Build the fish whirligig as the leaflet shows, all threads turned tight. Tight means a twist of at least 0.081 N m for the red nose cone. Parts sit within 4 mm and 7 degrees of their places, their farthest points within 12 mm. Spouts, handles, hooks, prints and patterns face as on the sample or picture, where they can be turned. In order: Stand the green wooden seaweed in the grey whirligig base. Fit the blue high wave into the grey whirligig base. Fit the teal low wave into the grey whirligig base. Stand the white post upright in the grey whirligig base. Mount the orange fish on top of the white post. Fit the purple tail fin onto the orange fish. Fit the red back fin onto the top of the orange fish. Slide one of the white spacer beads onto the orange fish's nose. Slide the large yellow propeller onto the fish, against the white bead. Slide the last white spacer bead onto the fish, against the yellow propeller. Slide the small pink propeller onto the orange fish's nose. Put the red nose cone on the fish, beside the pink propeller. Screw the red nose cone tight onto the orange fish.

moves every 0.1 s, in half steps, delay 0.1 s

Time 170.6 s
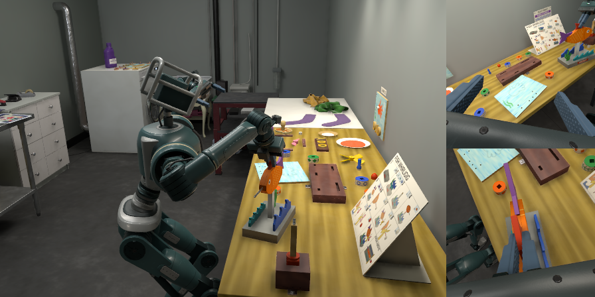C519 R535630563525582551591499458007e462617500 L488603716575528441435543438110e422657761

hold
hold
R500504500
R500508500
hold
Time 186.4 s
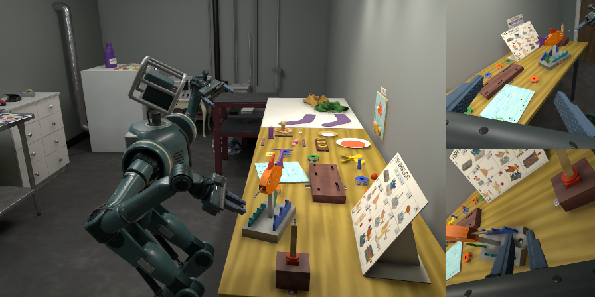C519 R507644514580556522488550414019e402656512 L496603711557528423420543458110e445657772

R472480507533514499500
R478482508533514499500
R482486507534512498500
R484488506534512498500
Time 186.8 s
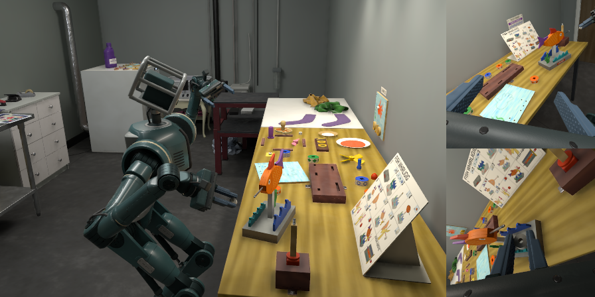C519 R501640515584549526480570432019e399662515 L496603711557528423420543458110e445657772

R488490505534510498500
R493490504536510499500
R497494503534510500500
R498496504534510500500
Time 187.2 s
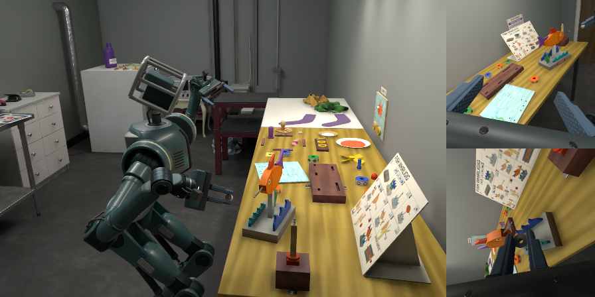C519 R498637516587540530476586455019e397666517 L496603711557528423420543458110e445657772

R503498503536508499500
R504498502536508499500
R507502499536508499500
R510504502535506502500
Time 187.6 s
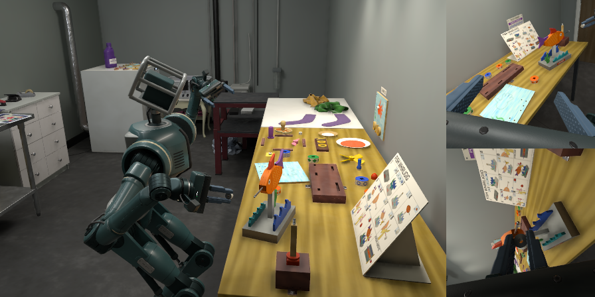C519 R498637517589531534474595481019e397669519 L496603711557528423420543458110e445657772

R513504500535504502500
R516504500534504500500
R519506505530504501500
R523508509524504501500
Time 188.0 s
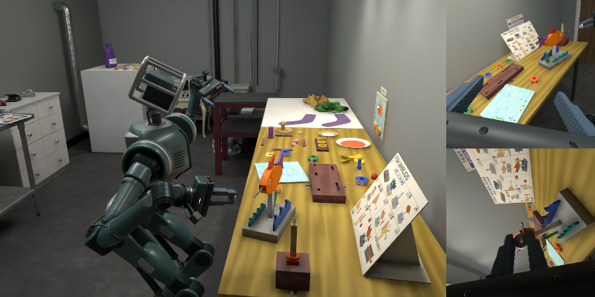C519 R501638517590522537473596508019e397671520 L496603711557528423420543458110e445657772

R526508512516502500500
R525506511510502500500
R519504510
R512502508
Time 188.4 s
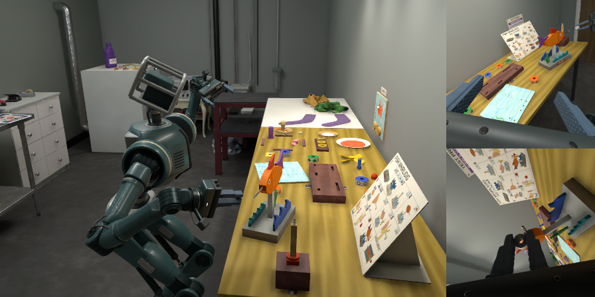C519 R506639519591517538473594522019e397671520 L496603711557528423420543458110e445657772

R507502505
hold
R500500500
hold
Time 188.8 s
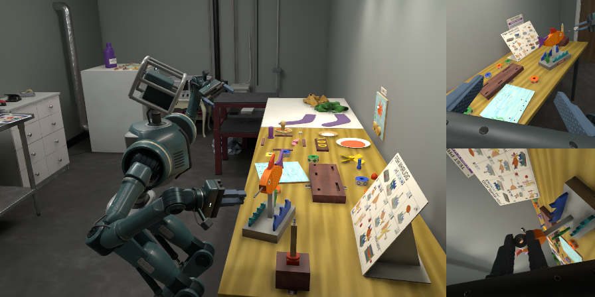C519 R508640521591517538473594522019e398671519 L496603711557528423420543458110e445657772

hold
R504502499
R512504498
R517506496501502502500
R523508497
R523510497500502500500
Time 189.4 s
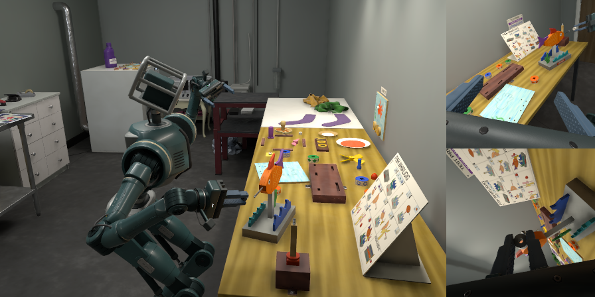C519 R510640520591517538473593523019e399670518 L496603711557528423420543458110e445657772

R520508499
R514504501500502500500
R511502504
R508502509
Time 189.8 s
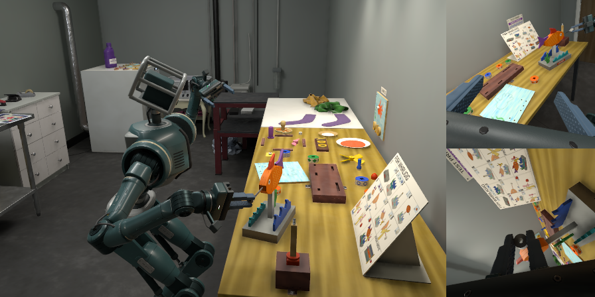C519 R515642520592517536473593523019e400668517 L496603711557528423420543458110e445657772

R506500511
R506500511
R506500511
R505500509
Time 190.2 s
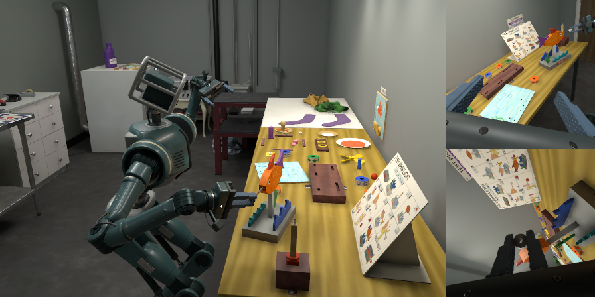C519 R516642522592517536473593523019e401667517 L496603711557528423420543458110e445657772

R502500509
R502502509
R504502507
R504502507
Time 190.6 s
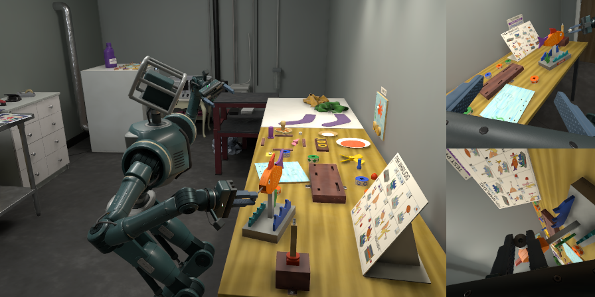C519 R517642524592517536473593523019e401667516 L496603711557528423420543458110e445657772

R504500507
hold
R501500502
hold
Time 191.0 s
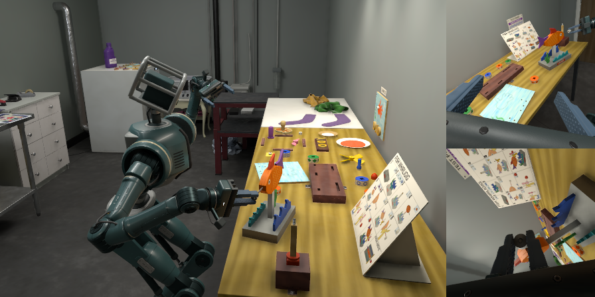C519 R518642525592517536473593523019e401666516 L496603711557528423420543458110e445657772

hold
R501500502497500503500
R501500502493500504500
R501500504490502503500
R502498506488502505500
